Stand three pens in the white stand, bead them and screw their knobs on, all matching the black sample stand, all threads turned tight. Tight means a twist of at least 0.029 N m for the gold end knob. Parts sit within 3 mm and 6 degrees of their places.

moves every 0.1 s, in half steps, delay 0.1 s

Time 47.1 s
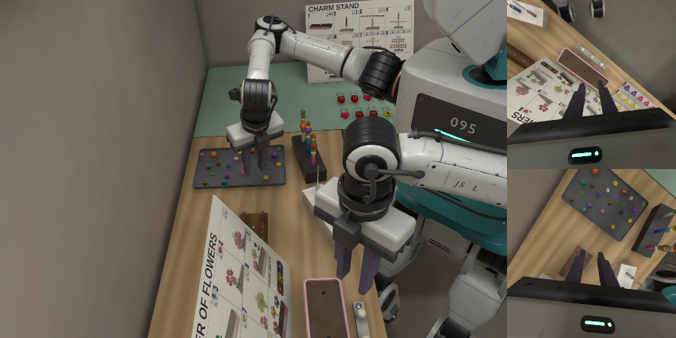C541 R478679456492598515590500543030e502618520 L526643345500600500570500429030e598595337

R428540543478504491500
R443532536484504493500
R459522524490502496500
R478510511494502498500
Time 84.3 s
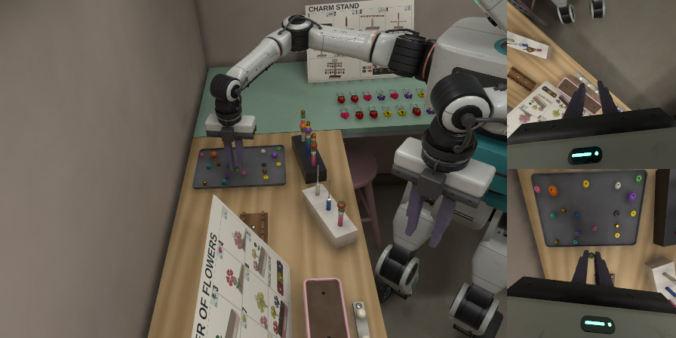C541 R471694475499600500598501480015e518620534 L559643365500600500576500434030e631596363

R582470441
R582470439
R580468439
R580468441
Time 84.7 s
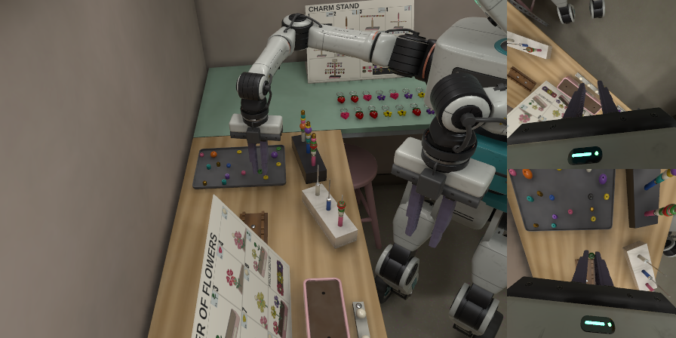C541 R491686461499600500598501480015e517617530 L559643365500600500575500434030e631595363

R580468441
R578468441e486470453
R580468441e488462450
R580470441
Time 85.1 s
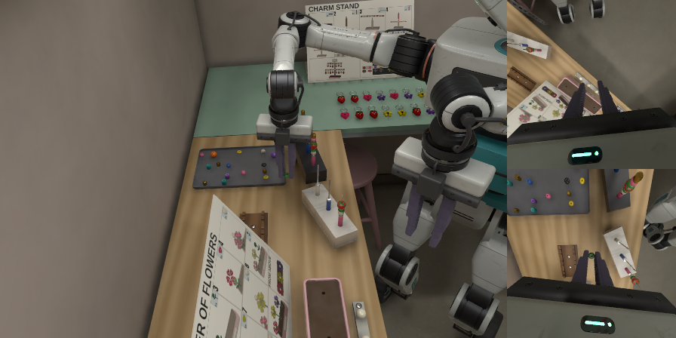C541 R506679449500600500598500480015e515613524 L558643365500600500575500434030e631595363

R580472439
R580476439
R580480441
R568484449
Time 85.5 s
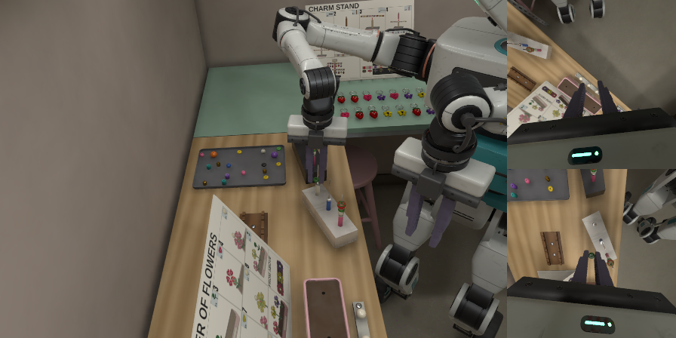C541 R524673436500600500598500480015e512606510 L558643365500600500576500434030e631595363

R549490462
R529496477
R512498490
hold
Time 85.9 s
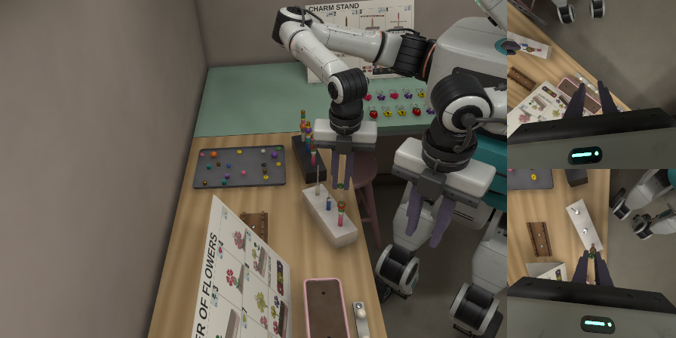C541 R535671428500600500598500480015e512602499 L559643365500600500576500434030e631595363

hold
hold
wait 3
R500510496e502494494
R502518492
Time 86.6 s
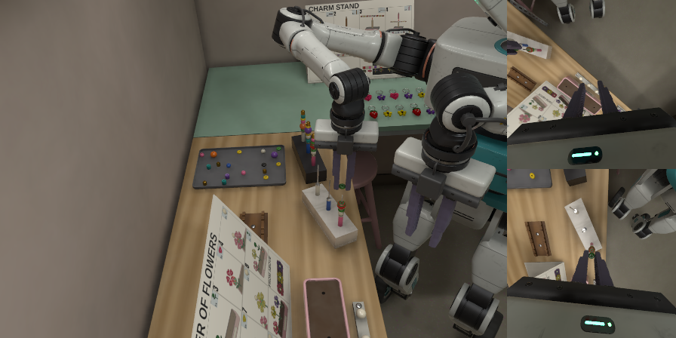C541 R536671427500600500598500480015e512601499 L559643365500600500575500434030e631595363

R502520494
R500520498
R500518500
R500520500
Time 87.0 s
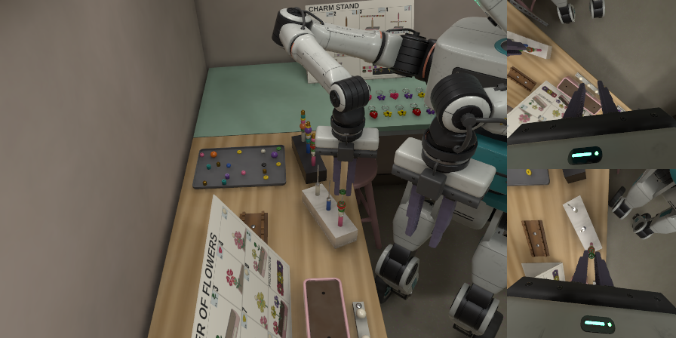C541 R536675426500600500598500480015e512602497 L559643365500600500576500434030e631595363

R500528500
R500534500
R500526500
R500514500
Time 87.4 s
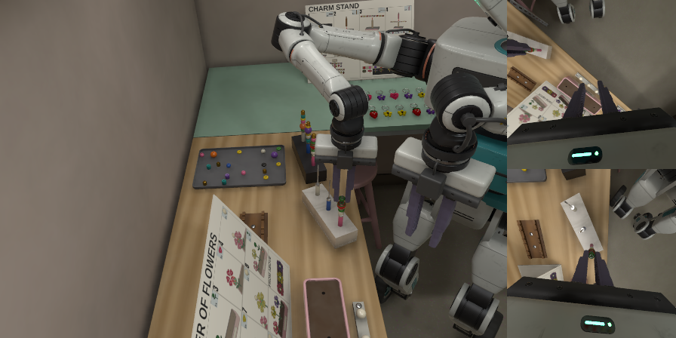C541 R536681426500600500598500480015e511605497 L558643365500600500576500434030e631595363

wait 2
R500500500
hold
R500500500500500500510
hold
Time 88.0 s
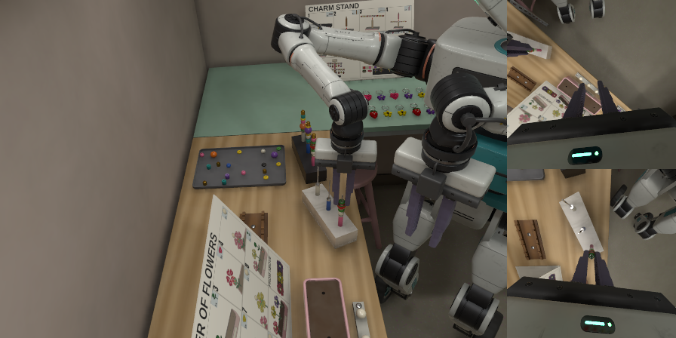C541 R536682426500600500598500480015e511605497 L559643365500600500576500434030e631595363

hold
hold
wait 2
R500496500
R500480500
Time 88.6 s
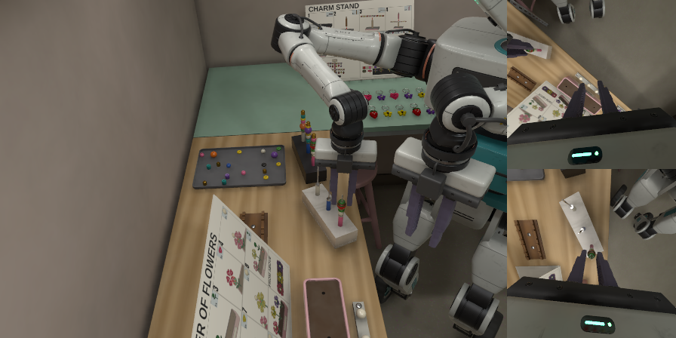C541 R536682426500600500598500480025e511605497 L559643365500600500575500434030e631595363

R498462504
R481450517
R465450535
R446474554
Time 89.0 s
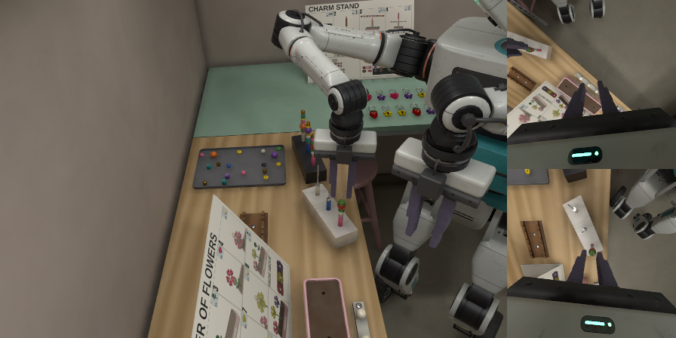C541 R533674429500600499598500480025e512603503 L559643365500600500576500434030e631595363

R435502566e505524576
R431520569e509528576
R431528569
R433534568
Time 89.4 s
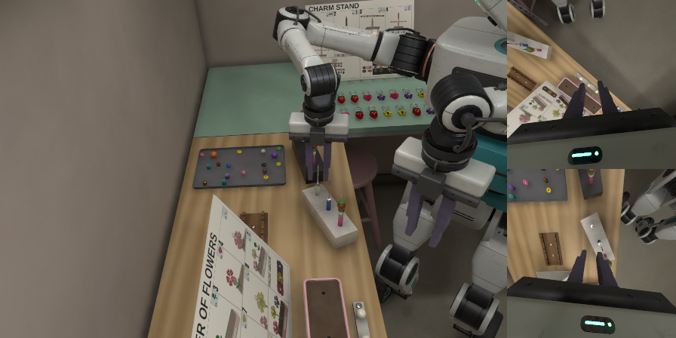C541 R519674443501600499598499480025e514610520 L558643365500600500575500434030e631595363

R435540566
R435542566
R435542566
R435542566
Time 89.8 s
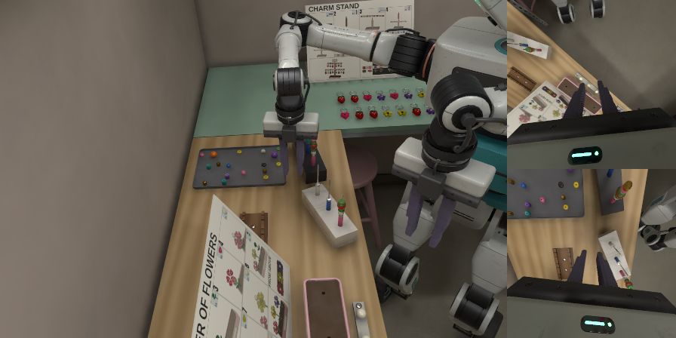C541 R506682456501600499598499480025e517617530 L558643365500600500575500434030e631595363

R436542564
R436542564
R435542566
R435542566
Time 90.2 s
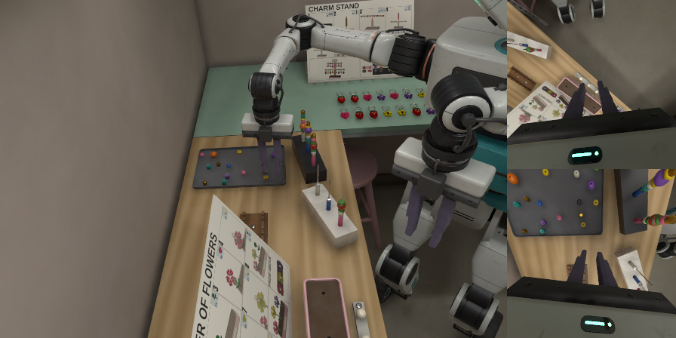C541 R492691470501600500598499480025e521623539 L559643365500600500576500434030e631595363

R436540564
R436540562
R440538560
R454530548502502502500
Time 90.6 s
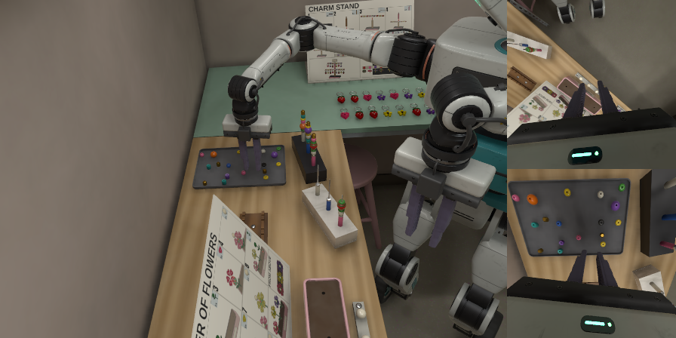C541 R478700484501600500598499480025e524625543 L559643365500600500576500434030e631595363

R469520533
R483510515
hold
hold
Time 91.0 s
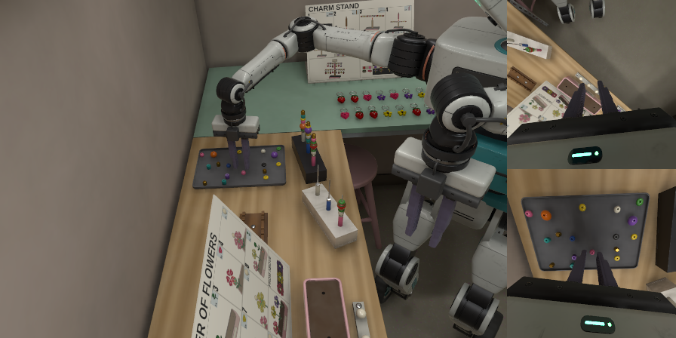C541 R470705492500600500598500480025e524625543 L559643365500600500576500434030e631595363

hold
hold
R504516498
R506534498
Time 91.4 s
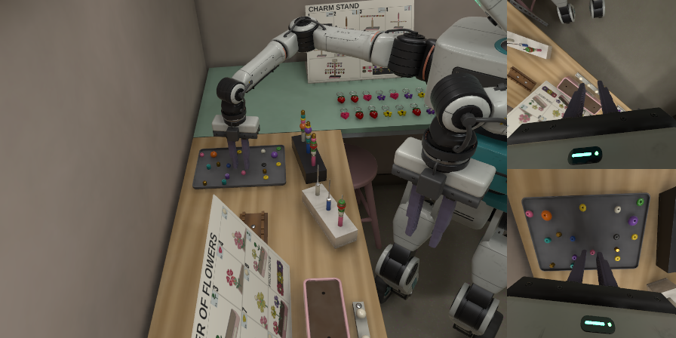C541 R470706492500600500598500479025e524625543 L559643365500600500576500434030e631595363

R504536500
R500528500
R500516500
hold
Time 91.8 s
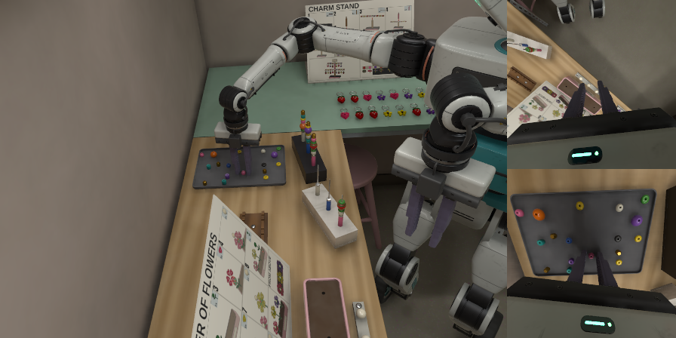C541 R471713492500600500598500479025e523626542 L558643365500600500575500434030e631595363

hold
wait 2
R500498500500500500475
hold
R500500500
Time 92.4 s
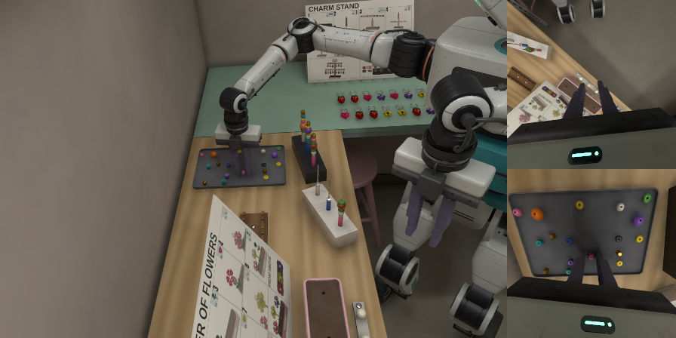C541 R471713492500600500598500479025e523626542 L559643365500600500575500434030e631595363

hold
hold
hold
R500490500
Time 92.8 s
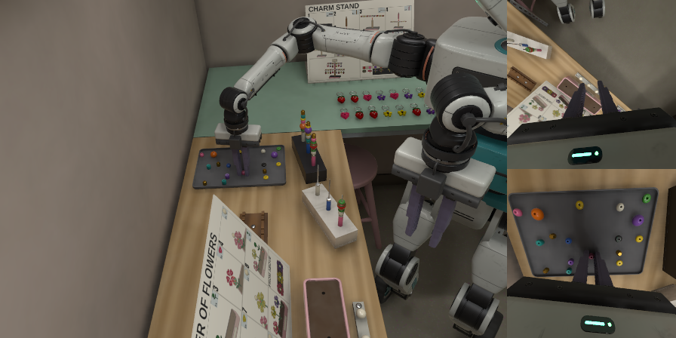C541 R471713492500600500598500479014e523626542 L559643365500600500576500434030e631595363

R500468498
R515448485
R535438463
R554440448
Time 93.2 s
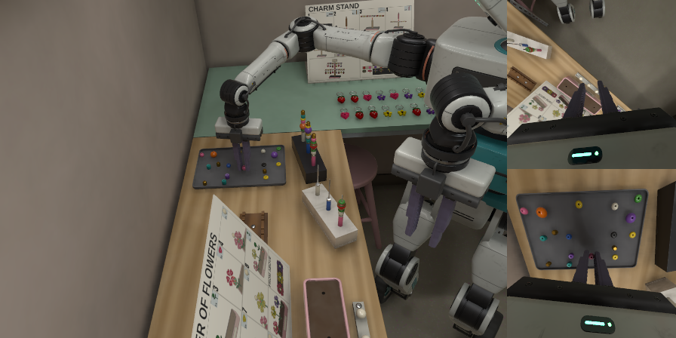C541 R475703488499600500598501479014e524625544 L559643365500600500576500434030e631595363

R564450436
R569456433
R571456431
R571456431
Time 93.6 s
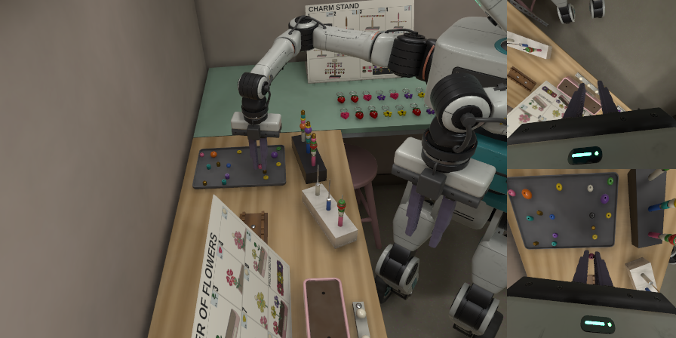C541 R487693475499600501598501479014e523624542 L559643365500600500576500434030e631595363

R571458431
R569458431
R569456431e476474453
R571458431e476466449
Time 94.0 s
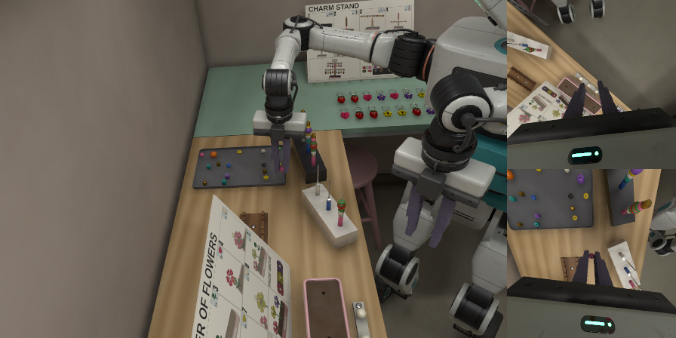C541 R505682458499600501598501479014e517620532 L558643365500600500576500434030e631595363

R571458431e476466441
R571462429e478464437
R571466429
R571472429
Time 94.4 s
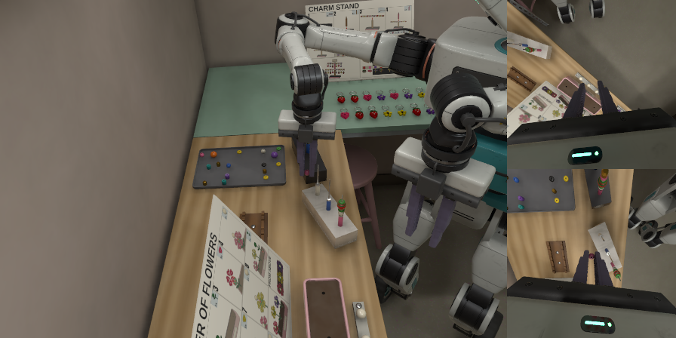C541 R521674443499600501598501479014e512611517 L559643365500600500576500434030e631595363

R573480427
R564486436
R548490454
R527496471
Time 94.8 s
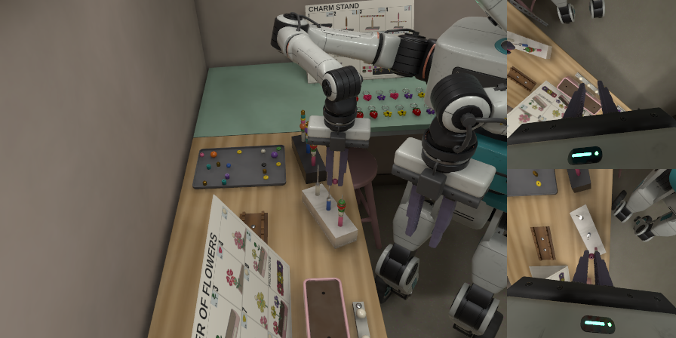C541 R533670430500600501598501479014e511607503 L559643365500600500576500434030e631595363

R510498488
R502500498e502492502
R500500500498500500500
R500500500
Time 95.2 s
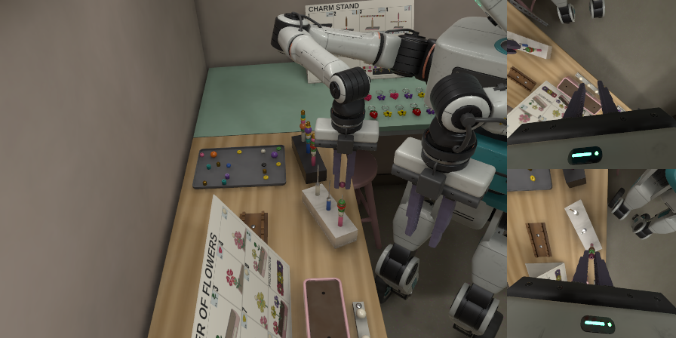C541 R536670428500600500598500479014e511605499 L559643365500600500575500434030e631595363

hold
hold
hold
R500510494
R500520488
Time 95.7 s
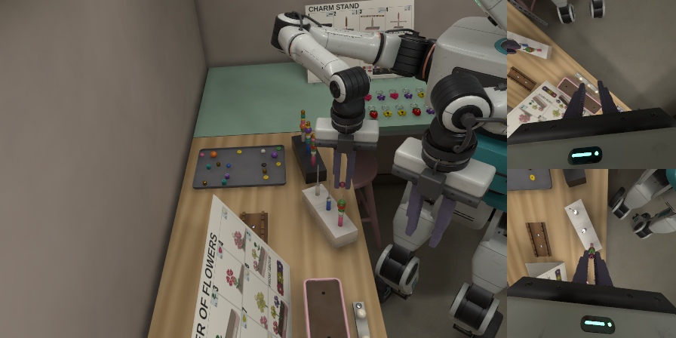C541 R536671427500600500598500479014e511605499 L559643365500600500575500434030e631595363

R500524492
R498520498
R500518500
R500518500
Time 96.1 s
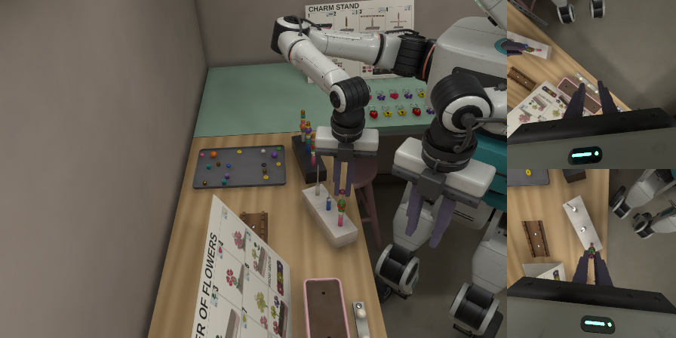C541 R536675426500600500598500479014e511606497 L559643365500600500576500434030e631595363

R500520500
R500522500
R500518500
R500512500
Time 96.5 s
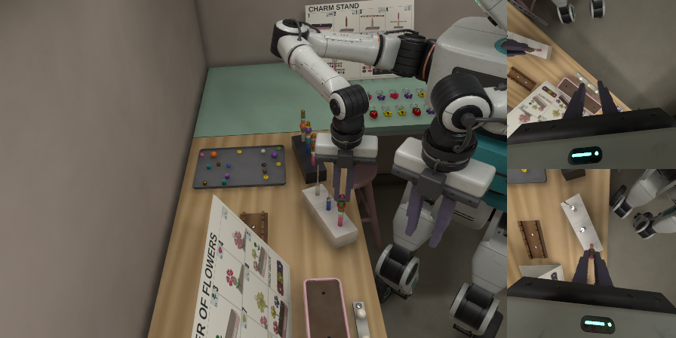C541 R536680426500600500598500479014e510609497 L559643365500600500576500434030e631595363

hold
hold
hold
R500500500500500500511
hold
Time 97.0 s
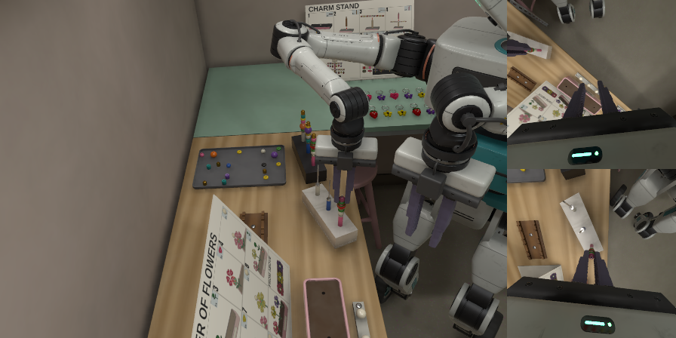C541 R536680426500600500598500479014e510609497 L559643365500600500576500434030e631595363

hold
hold
hold
hold
R500494500
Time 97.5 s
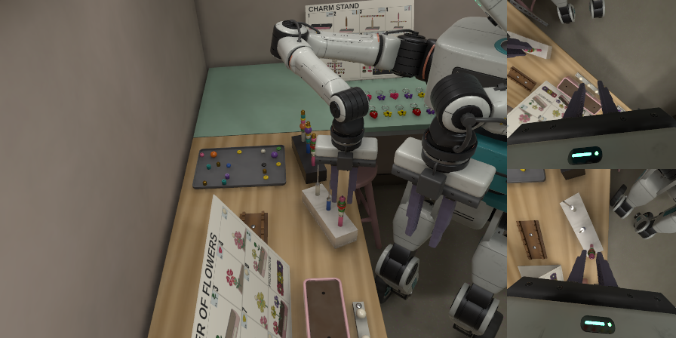C541 R536680426500600500598500479025e510609497 L559643365500600500576500434030e631595363

R500476500
R492460506
R469458523500502500500
R446468542500504500500
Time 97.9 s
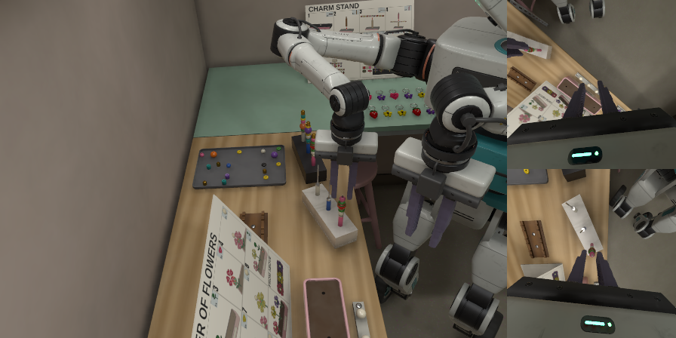C541 R535676427500600500598500479025e511607498 L559643365500600500576500434030e631595363

R432490557500506500500
R426512563502508500500e507520574
R424524563502508500500
R424528561500508500500
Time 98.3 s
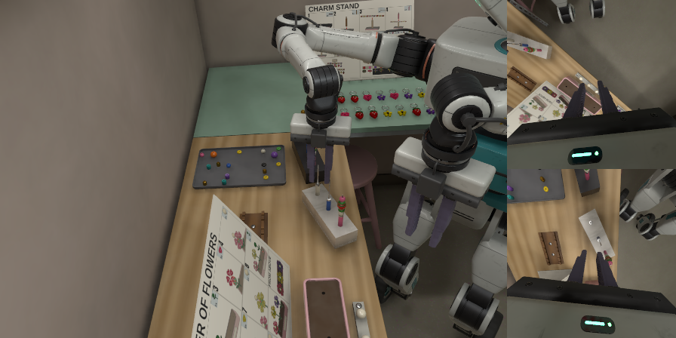C541 R519674440500600500597500474025e512612517 L558643365500600500575500434030e631595363

R424532561500510500500
R424532561502510502500
R424530561502508502500
R424530561500508500500
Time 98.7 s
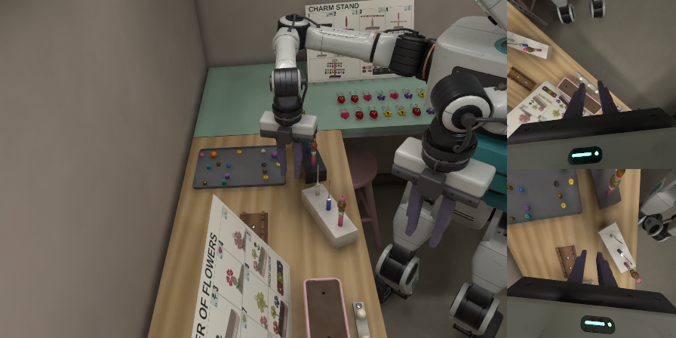C541 R502680453500600500595500468025e516618528 L558643365500600500575500434030e631595363

R424532561500508500500
R426532561500508502500
R424530561502508502500
R424530561502508502500
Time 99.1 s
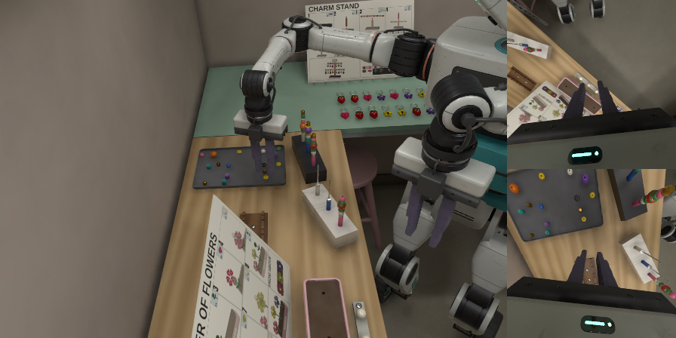C541 R485687467501600499592499462025e519622535 L558643365500600500575500434030e631595363

R424530561500508502500
R426532561500508502500
R426532559500508502500
R424530559500508502500
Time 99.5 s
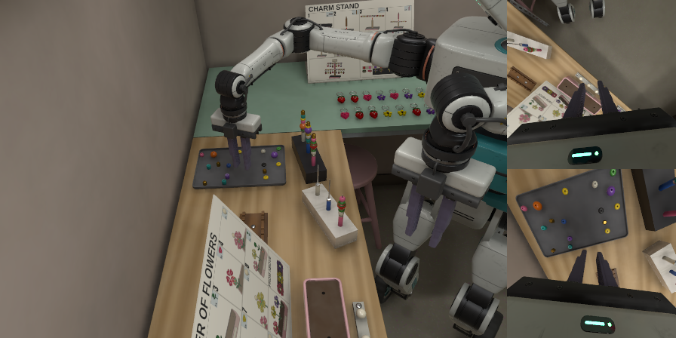C541 R471693479501600500590499457025e519623536 L559643365500600500575500434030e631595363

R424530559500508502500e489494480 Le500502500
R424530561502508502500
R424528559502508502500
R434530554500508502500
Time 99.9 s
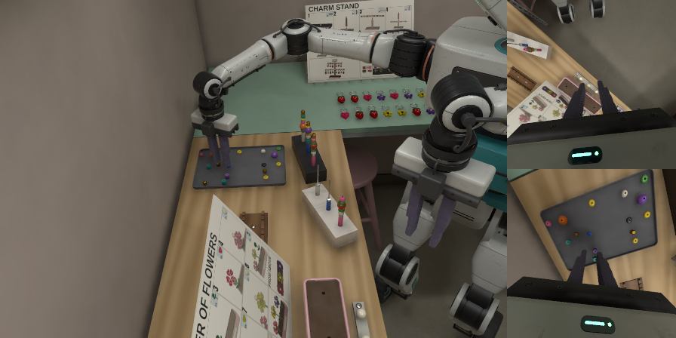C541 R452701494501600500587499451025e516623529 L559643365500600500576500434030e631595363

R448522540500506502500
R465512525
R484506509
hold
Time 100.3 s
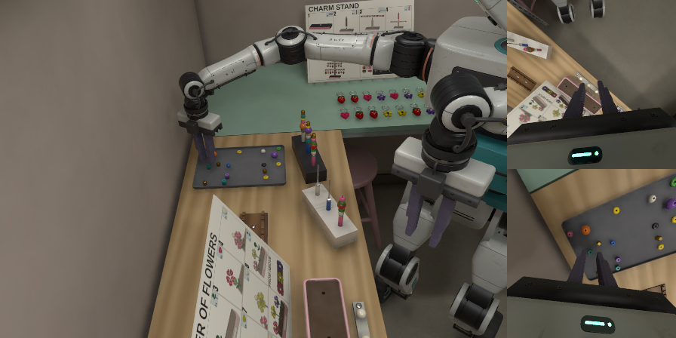C541 R443705502501600499585499448025e513624523 L558643365500600500575500434030e631595363

hold
hold
hold
R500516498
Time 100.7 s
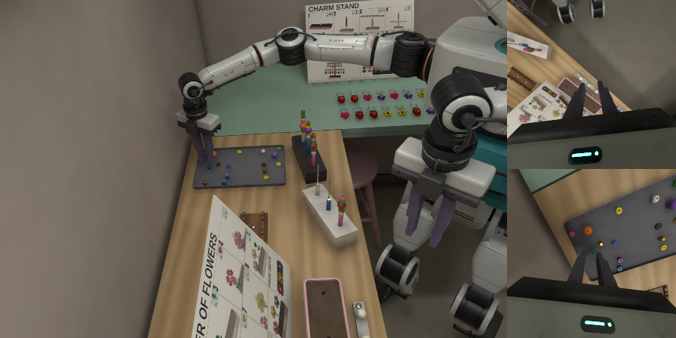C541 R442705502500600500585500448025e513624523 L559643365500600500576500434030e631595363

R502534498
R502536498
R502528500
R500516500
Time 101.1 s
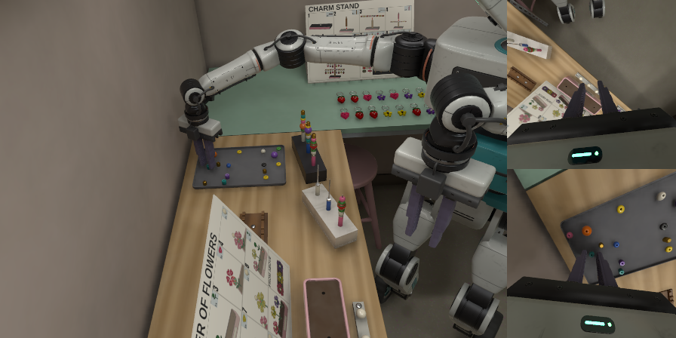C541 R442711502500600500585500448025e513627521 L558643365500600500575500434030e631595363

hold
hold
hold
hold
R500500500500502500475
